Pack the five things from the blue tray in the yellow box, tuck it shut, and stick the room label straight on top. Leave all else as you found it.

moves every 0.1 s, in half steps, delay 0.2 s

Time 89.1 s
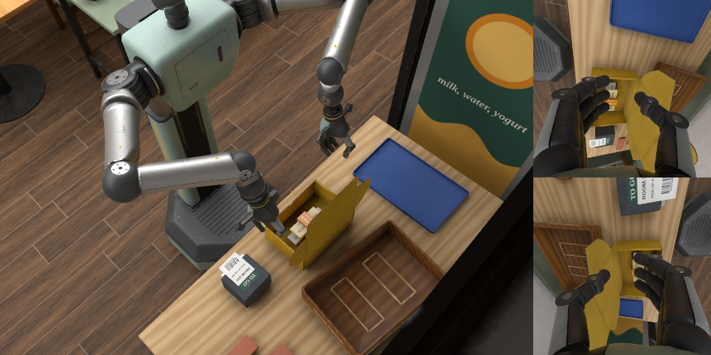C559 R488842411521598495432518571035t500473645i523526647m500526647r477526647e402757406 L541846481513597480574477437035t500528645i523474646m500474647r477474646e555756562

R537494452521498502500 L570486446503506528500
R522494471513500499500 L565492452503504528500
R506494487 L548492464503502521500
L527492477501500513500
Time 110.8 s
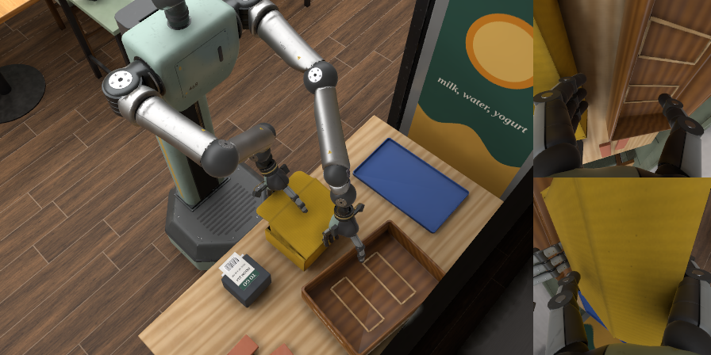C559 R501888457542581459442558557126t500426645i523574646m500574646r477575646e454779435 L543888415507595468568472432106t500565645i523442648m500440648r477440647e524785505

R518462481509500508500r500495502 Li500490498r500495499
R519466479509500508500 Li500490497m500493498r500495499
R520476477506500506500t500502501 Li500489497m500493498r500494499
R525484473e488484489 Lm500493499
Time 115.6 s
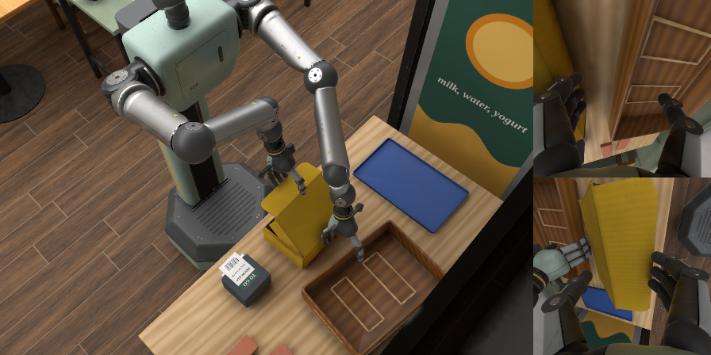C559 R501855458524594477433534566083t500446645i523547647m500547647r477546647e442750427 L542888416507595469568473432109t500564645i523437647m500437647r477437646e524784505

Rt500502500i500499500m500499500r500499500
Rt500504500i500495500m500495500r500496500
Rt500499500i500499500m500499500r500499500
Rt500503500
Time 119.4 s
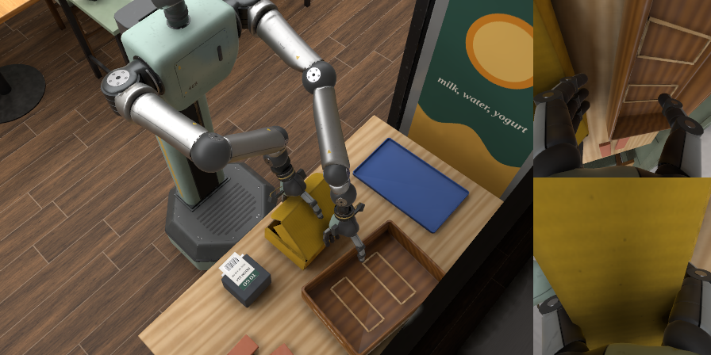C559 R514877445542581460441558557106t500437645i523561646m500561646r477562646e451768431 L543887415508595468568472432103t500564645i523444648m500443648r477443648e523785504

R524514471493502496500r500497501e502520501 Li500484496m500486497r500487497
R518516476497502498500 Li500482496m500484497r500486497
R512516482t500504501m500497500 Li500480495m500482496r500483496
R505516489 Li500478494m500480495r500482495
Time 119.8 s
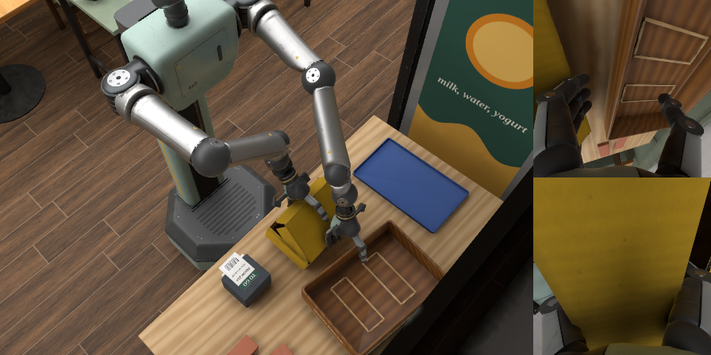C559 R519877440548574453447567552106t500438645i523561646m500561646r477560646e450772430 L544886414508594468568471433101t500564645i523447648m500446649r477445648e523784504

R498514496506502509500r500498501 Li500476494m500479494r500480495
R487512506509502511500t500503502m500499501 Li500475493m500478493r500479494
R479508513511502512500 Li500475492m500477493r500479494
R476506518513502513500 Li500477492m500479493r500481494
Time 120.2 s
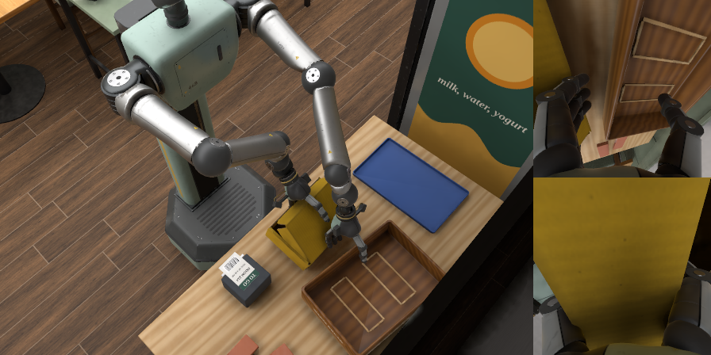C559 R519877440548574453447567552103t500438645i523561647m500559646r477561646e450772431 L544886414508594467568471433102t500564645i523445648m500444649r477444648e523784504

R476502518513500513500t500501501i500501500m500501501r500499501 Lr500483495
R476498518511500512500t500500501m500502501r500501502 Li500485494r500487496
R478496519509502511500i500502500r500501501 Li500490495m500491496r500492497
R477490521509502508500t500496500i500505500m500504500r500503501 Lt500501500i500494497m500495498r500496498
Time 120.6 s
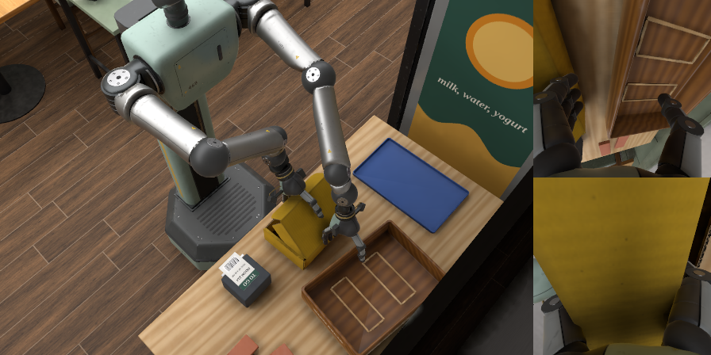C559 R514876445544580458443561555105t500438646i523561647m500561647r477561647e449771429 L543886415507595469568473432116t500564645i523430645m500430645r477431645e523784504

R475484524507502507500t500497500i500503500m500502500r500501500 Li500499500m500499500r500499500
R471480529t500493500i500505500m500505500r500504500e501484503 Li500503501m500503501r500503501
R470478531505500503500t500494499r500504500e501482503 Li500505502m500506502r500505502
R470476531t500496499 Li500507503m500507503r500507502
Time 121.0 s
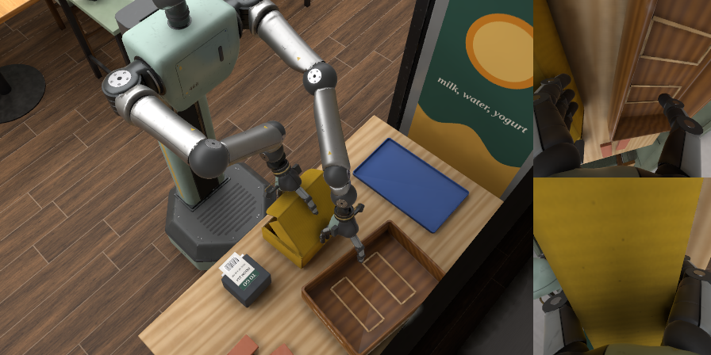C559 R509875449538584462440554559112t500435646i523565647m500565647r477565647e448769429 L542888415506595470568474432122t500564645i523423642m500424642r477425643e523784504

R467472531502500504500m500500499r500501499 Li500509503m500508503r500508502
R469466532502500504500 Li500508503m500508503r500507502
R472466527504500505500t500502500i500498500e500462507 Li500507502
R482460517507500507500i500499500e492456502 Lr500503501
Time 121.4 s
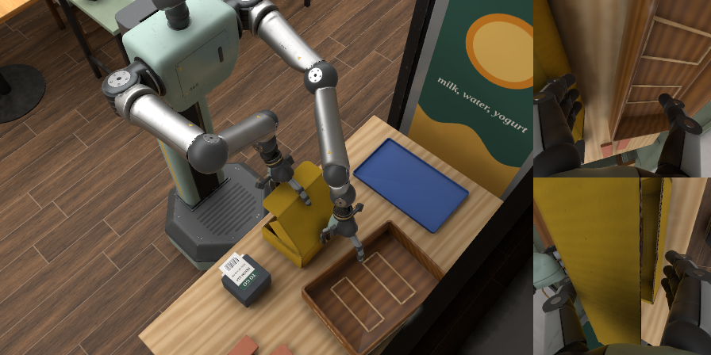C559 R502869456536586464439551560120t500430645i523568647m500568647r477568647e449764430 L542888416507595469568473432116t500565645i523430645m500431645r477432645e524785505

R492456509509502508500t500507502i500497501m500497501r500497501
R501458498511502512500t500514503i500494502m500493502r500493502 Lm500501500
R508462491513500513500t500501500i500498500m500497500r500498500
R512472489509500511500t500501499i500496500m500496500r500496500
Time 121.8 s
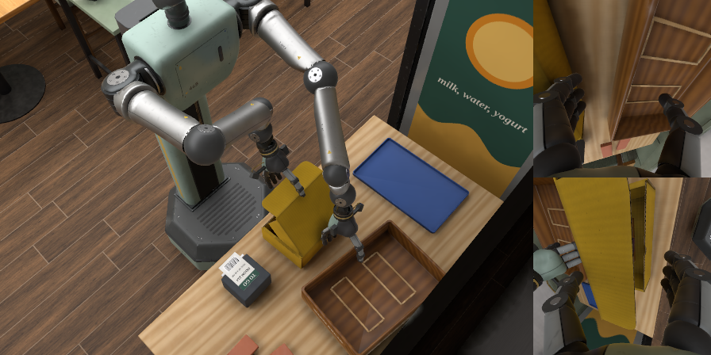C559 R498861460532589468437545563118t500432645i523567647m500568646r477568646e447756430 L542888416507595469568473432111t500565645i523437647m500436647r477436646e524784505

R508482491507500507500t500501498i500495499m500495499r500495499
Rt500506498i500492499m500491499r500491499
R499498502502500501500t500509499i500490499m500489499r500490499
Rt500508500i500490500m500489500r500489500
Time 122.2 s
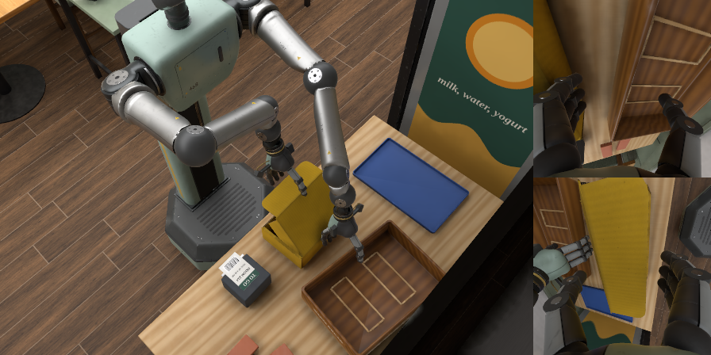C559 R500855458525594475433535566107t500437646i523561647m500561647r477562647e442752427 L542888415507595469568473432110t500565645i523437647m500437647r477437647e524784505

Rt500507500i500489500m500489500r500489500
Rt500506500i500488500m500489500r500488500
R499498502t500507500i500495500m500494500r500495500
Rt500508500i500495500m500495500r500495500
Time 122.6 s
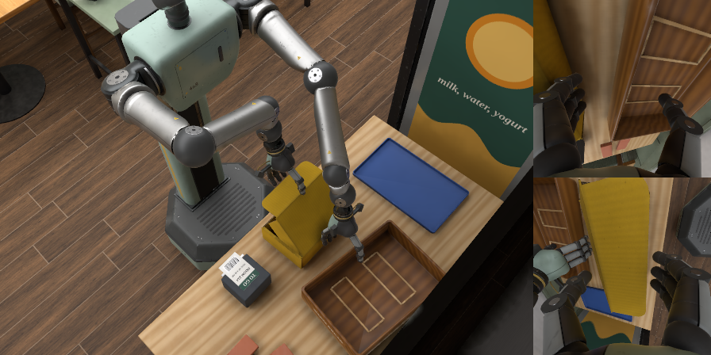C559 R500855458524594476433534566085t500446645i523550647m500549646r477549646e442752426 L542888416507595469568473432110t500565645i523437647m500437647r477437647e524784505

Rt500509500i500497500m500501500r500501500
Rt500499500i500498500m500498500r500498500
Rt500505500i500495500m500494500r500494500
Rt500513499i500491499m500490499r500490499
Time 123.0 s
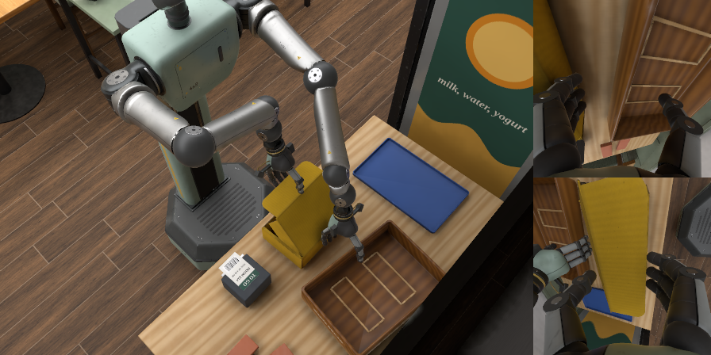C559 R500855458524594476433534566072t500453645i523542647m500543646r477544646e442752426 L542888416507595469568473432110t500565645i523437647m500437647r477437647e524784505

Rt500518498i500489499m500488499r500488499
Rt500514498m500492499r500492499
Rt500496500i500505501m500505501r500504501
Ri500508501m500509501r500508501
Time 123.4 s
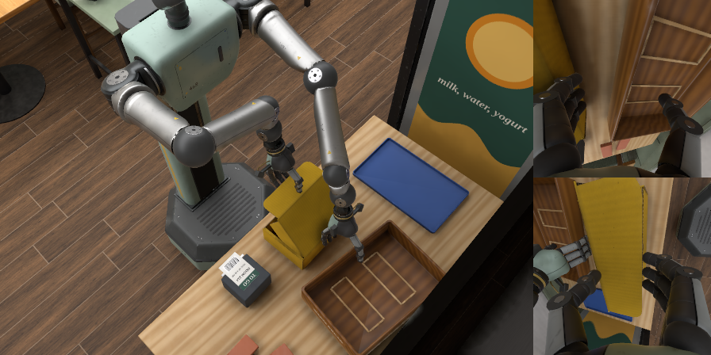C559 R500855458524594476433534566055t500462645i523535646m500536646r477536646e442752426 L542888416507595469568473432110t500565645i523437647m500437647r477437647e524784505

hold
Ri500503500m500503500r500503500
hold
R500498500t500496500i500502500m500501500r500502500
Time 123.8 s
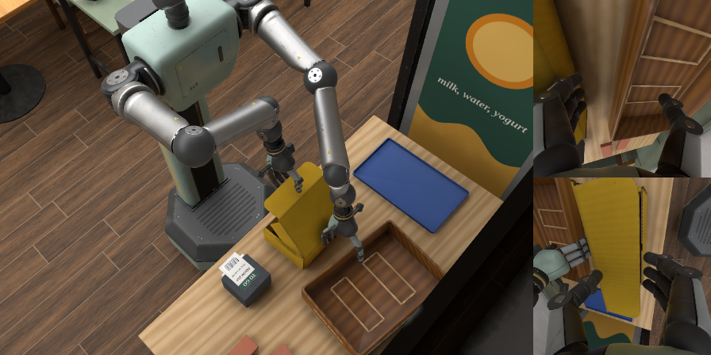C559 R500855458524594476433534566062t500461645i523539647m500540646r477540647e442752426 L542888416507595469568473432110t500565645i523437647m500437647r477437647e524784505

R501496498502498501500
R501494498503498502500t500495500i500505500m500504500r500504500
R501494498502498504500t500498500i500502500m500502500r500501500
R501494498502498504500t500495500i500505500m500505500r500504500
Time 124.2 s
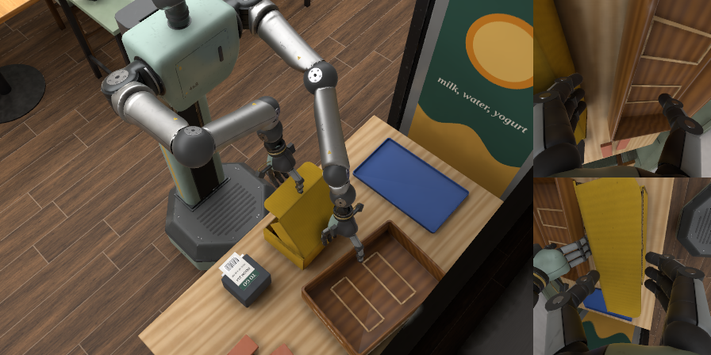C559 R501854457524594477432533566067t500457645i523541647m500542646r477542647e442752426 L542888416507595469568473432110t500565645i523437647m500437647r477437647e524784505

R501492498503498502500t500498500i500502500m500502500r500502500
R501492498503498502500t500495500i500505500m500505500r500505500
R501494498502500504500t500498500i500501500m500501500r500502500
R502494497502500504500t500495500i500504500m500504500r500505500
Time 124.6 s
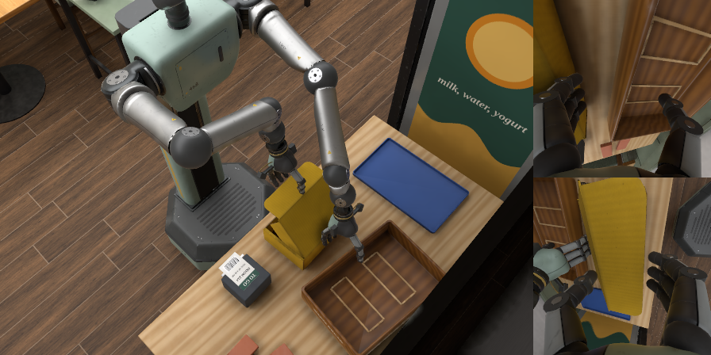C559 R501853457522595480431530566074t500453645i523545647m500545646r477545647e441752425 L542888416507595469568473432110t500565645i523437647m500437647r477437647e524784505

R501494498505498503500t500498500i500502500m500502500r500502500
R502496497505498503500t500495500i500505500m500505500r500505500
R503498495504498505500t500498500i500502500m500502500r500501500
R505498496506500506500t500495500i500504500m500504500r500504500
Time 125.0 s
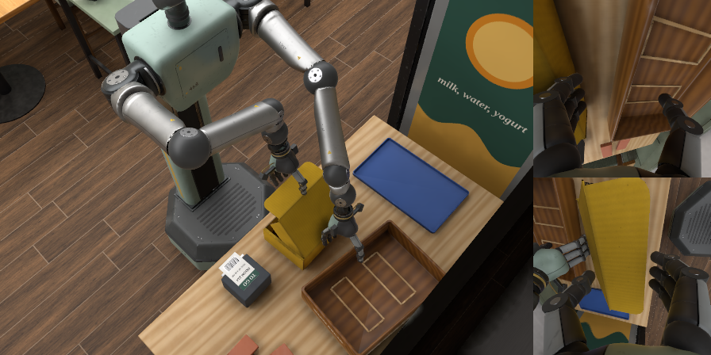C559 R502852456519597483429526566081t500450645i523549647m500549647r477549647e440752424 L542888416507595469568473432110t500565645i523437647m500437647r477437647e524784505

R507498497507500507500t500498500i500501500m500501500r500501500
R505500496507500507500t500495500i500504500m500504500r500504500
R505502496507500507500t500499500i500501500m500501500r500501500
R504502498508500510500t500495500i500505500m500505500r500504500
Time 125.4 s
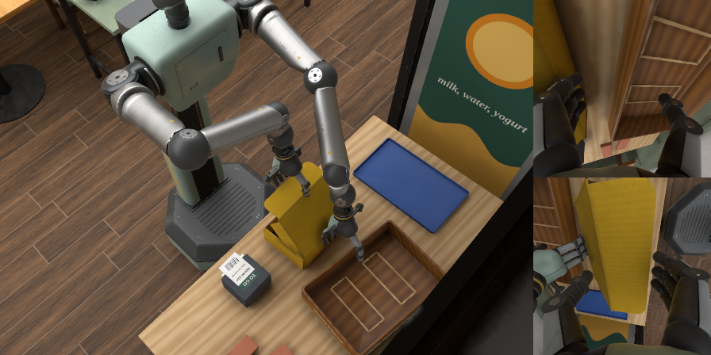C559 R503852454515598487428519566087t500447645i523552647m500552647r477552647e439752424 L542888416507595469568473432110t500565645i523437647m500437647r477437647e524784505

R501502498506500509500t500493500i500507500m500507500r500507500
R502500497506500506500t500493500m500507500r500507500
R505500496504500505500
R506500494503500502500
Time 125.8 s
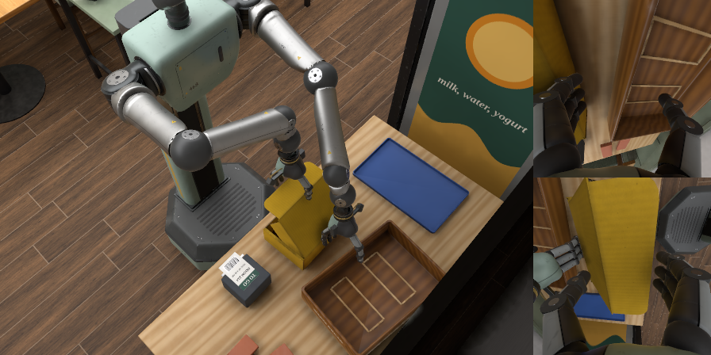C559 R504853454508599492427511567098t500442645i523557647m500557647r477557647e440753424 L542888416507595469568473432110t500565645i523437647m500437647r477437647e524784505

R505500496502500501500
R505498496
hold
hold
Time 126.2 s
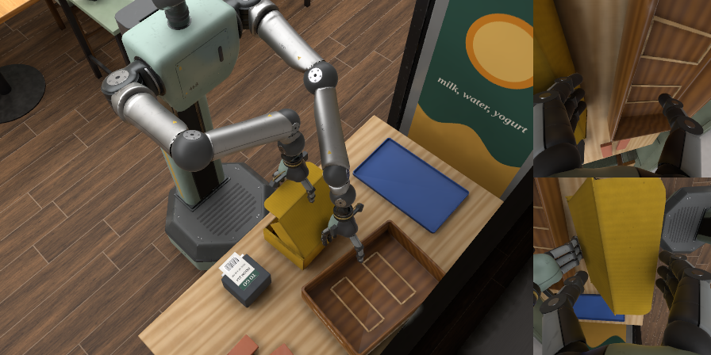C559 R506853452506600494427508567103t500439645i523560647m500560647r477560647e441754425 L542888415507595469568473432110t500565645i523437647m500437647r477437647e524784505

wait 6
R499500504
R498502506500502500500
R496504507
R497502505
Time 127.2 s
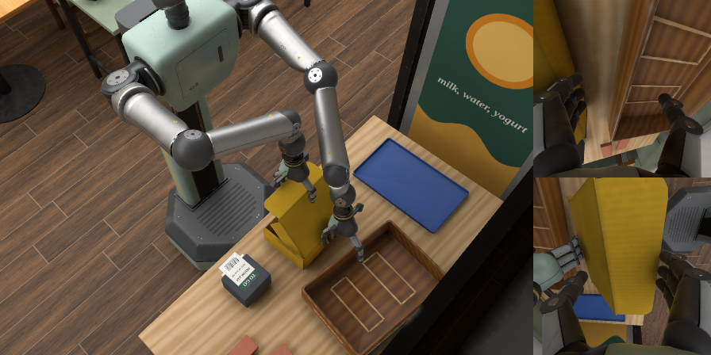C559 R506854452506600494427508567104t500439645i523560647m500560647r477560647e441754425 L542888416507595469568473432110t500565645i523437647m500437647r477437647e524784505

R499502502
R500506500
R500510500498500499500
R500514500
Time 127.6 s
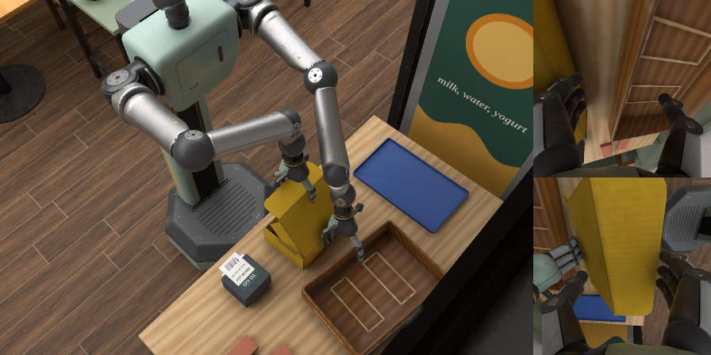C559 R506854453506600494427508568104t500439645i523560647m500560647r477560647e442755425 L542888416507595469568473432110t500565645i523437647m500437647r477437647e524784505

R500518500497500498500
R501520498498500496500
R502520497496500495500i500500499
R503522495496500495500
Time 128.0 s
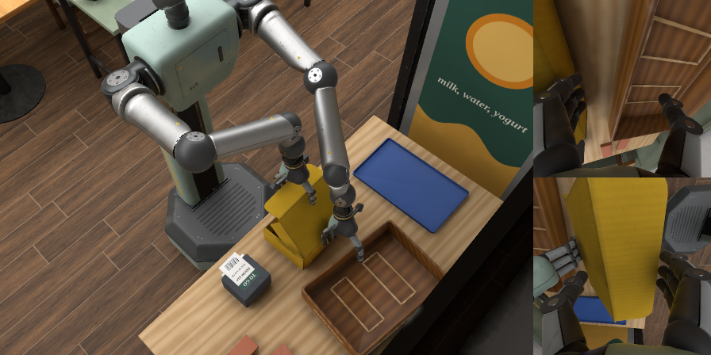C559 R506858452507599493427510568104t500439645i523561647m500561647r477561647e442757425 L542888416507595469568473432110t500565645i523437647m500437647r477437647e524784505

R505522496496500495500
R506520494496500495500
R506518494496500495500t500502500i500498501
R506520494495500497500t500503500i500496501m500498500r500498500
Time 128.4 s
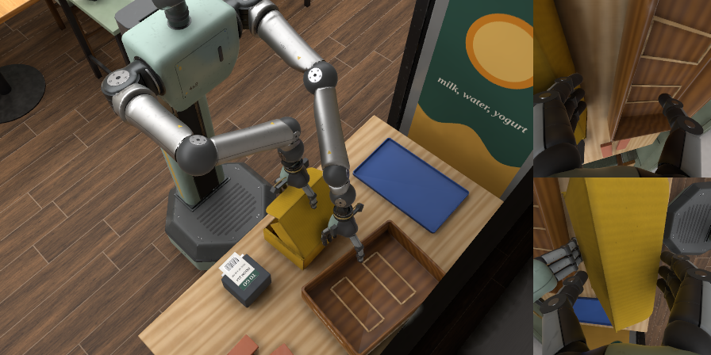C559 R508863451510599491428514568105t500438645i523561646m500561647r477561647e443760425 L542888416507595469568473432110t500565645i523437647m500437647r477437647e524784505

R506520494497500498500t500509501i500493501m500495501r500495501e508510506
R507518493498500496500t500516501i500490501m500491501r500491501e507508504
R509516494498500496500t500516501i500490501m500491501r500491501
R507514493t500516500i500490501m500491501r500491501
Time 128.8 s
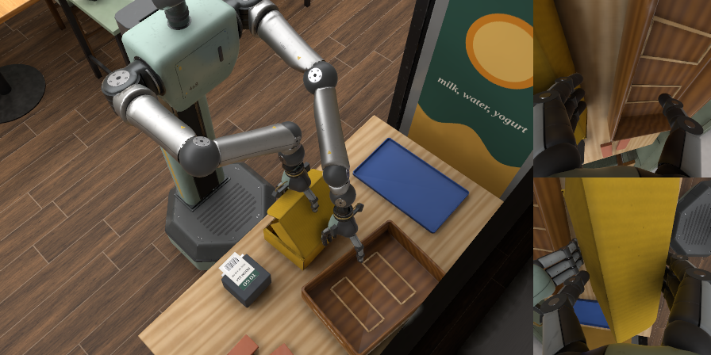C559 R509868450512599488428517567099t500443645i523559646m500559647r477559647e444762425 L542888416507595469568473432110t500565645i523438647m500437647r477437647e524784505

R508516491t500516500i500490501m500491501r500491501
R510518492t500517500i500487501m500489501r500489501 Li500498500
R507520493t500517499m500489500r500489500 Li500497499
R505518496 Li500496499
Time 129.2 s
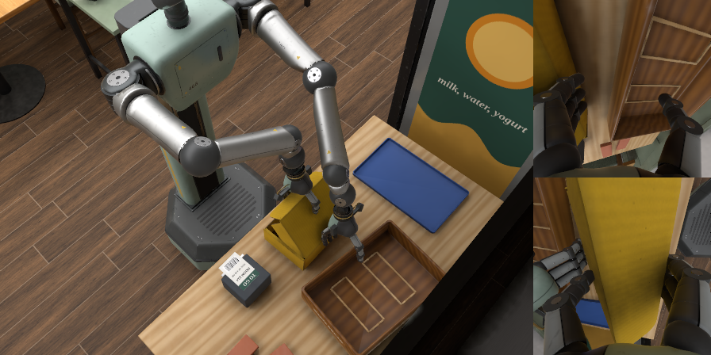C559 R511870448515598486429521567085t500451645i523553647m500554647r477554647e445763426 L542888416507595469568473432109t500565645i523439647m500438647r477438647e524784505

R501518498m500493500r500493500 Lm500498500r500498500
hold
Li500496499m500498500
Li500496499m500500499
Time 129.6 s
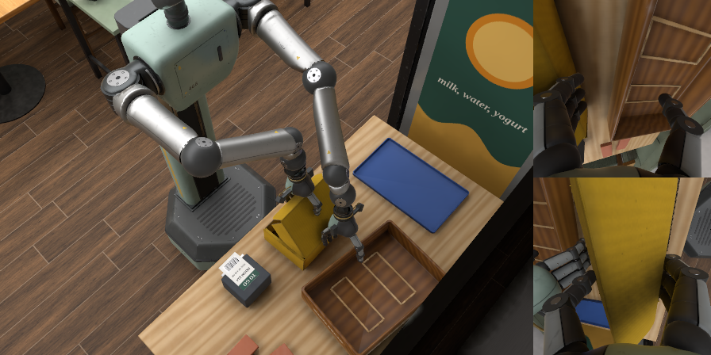C559 R513871446517597485429523566078t500454644i523549647m500549647r477549647e445764426 L542888416507595469568473432110t500565645i523438647m500437647r477437647e523785505

Rt500511501i500494500m500495501r500496501
R495510504506500506500t500508501i500496500m500497500r500497500
R498506503501500503500t500503500i500499500m500499500r500499500 Lr500500499
R502500501497500498500t500501500i500501500m500501500r500501500
R503500499494500494500t500499500
